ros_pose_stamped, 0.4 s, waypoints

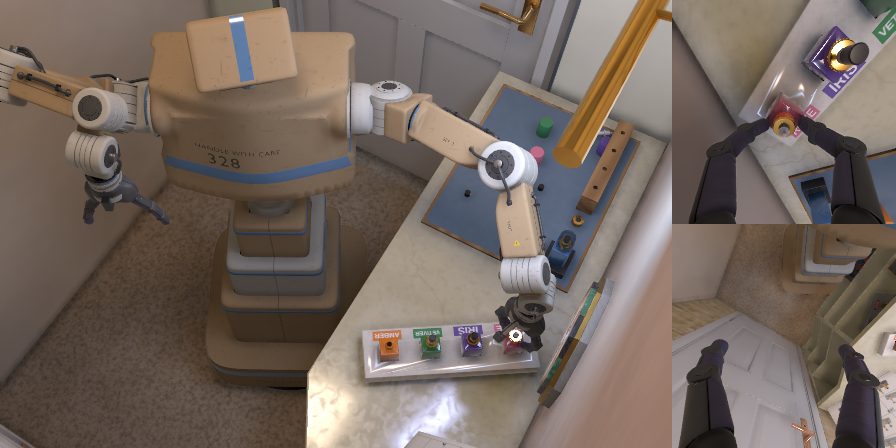R 282 -226 1210, 0 0 -100, 0 100 0, 126, tips 0 -74 146, 0 74 147. L 408 558 934, 0 0 -100, -73 -68 0, 33, tips 0 25 146, 0 -25 147. Base. Camera 1020 223 2571, -47 -3 -88, -2 100 -2
right_pose: {position: {x: 0.2820, y: -0.2257, z: 1.2100}, orientation: {x: 0.000, y: -1.000, z: 0.001, w: 0.001}}
right_gripper: {position: 0.1261}
right_thumb: {thumb_x: 0.0000, thumb_y: -0.0744, thumb_z: 0.1461}
right_index: {index_x: 0.0000, index_y: 0.0737, index_z: 0.1467}
left_pose: {position: {x: 0.4075, y: 0.5584, z: 0.9335}, orientation: {x: -0.916, y: 0.400, z: 0.001, w: 0.001}}
left_gripper: {position: 0.0328}
left_thumb: {thumb_x: 0.0000, thumb_y: 0.0246, thumb_z: 0.1462}
left_index: {index_x: 0.0000, index_y: -0.0248, index_z: 0.1469}
base: {forward: 0.0000, left: 0.0000, turn_left: 0.000}

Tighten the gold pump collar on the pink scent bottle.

right_pose: {position: {x: 0.2827, y: -0.2257, z: 1.2104}, orientation: {x: 0.001, y: -1.000, z: 0.000, w: 0.000}}
right_index: {index_x: 0.0000, index_y: 0.0736, index_z: 0.1467}
left_pose: {position: {x: 0.4073, y: 0.5587, z: 0.9336}, orientation: {x: -0.919, y: 0.395, z: 0.001, w: 0.001}}
left_gripper: {position: 0.0261}
left_thumb: {thumb_x: 0.0000, thumb_y: 0.0186, thumb_z: 0.1462}
left_index: {index_x: 0.0000, index_y: -0.0188, index_z: 0.1469}
base: {forward: 0.0003, left: 0.0001, turn_left: -0.001}
